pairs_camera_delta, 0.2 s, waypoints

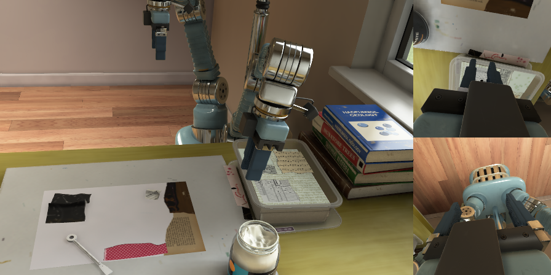R -147 -268 1249, -8 86 51, -21 -51 83, 94. L 88 62 805, -22 86 47, -17 -51 84, 26. Camera 1295, 8 -86 -51

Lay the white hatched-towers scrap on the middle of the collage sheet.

R: rotation rx=-0.1 ry=-0.1 rz=+0.1 | L: position x=+42 y=+7 z=+10 rotation rx=+0.3 ry=+0.5 rz=-0.2
